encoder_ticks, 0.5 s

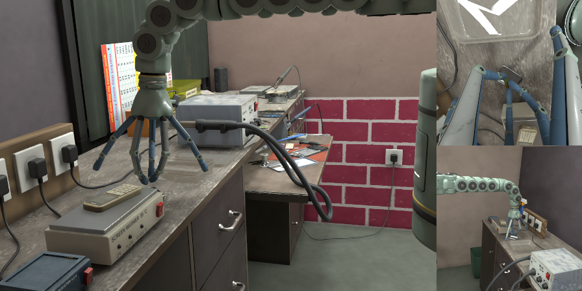R joints -20 30 7 0 4 28 -110, 691 133 47, 8 7 -99, -43 90 3, 15, tips 0 -19 191, 122 -40 179, 2 2 190, -12 16 192, -122 -40 179. Torso joints 143. Camera 239 988 361, 31 -92 -25, -95 -31 -5
1822,2392,2127,2048,2089,2368,801,15,0,-19,191,122,-40,179,2,2,190,-12,16,192,-122,-40,179,143

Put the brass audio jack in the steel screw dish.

1828,2404,2122,2037,2098,2369,804,1,0,-16,190,122,-40,179,2,2,190,-7,12,190,-122,-40,178,143
